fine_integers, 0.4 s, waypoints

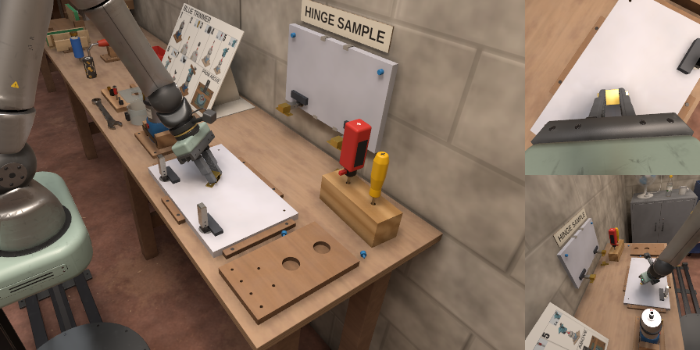R 454 -39 36, 30 -39 -87, -80 -61 -1, 22. Camera 90 -778 624, 46 67 -58, 83 -56 1
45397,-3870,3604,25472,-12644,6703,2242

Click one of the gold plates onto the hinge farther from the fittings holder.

45312,-3901,3803,25450,-12640,6737,30
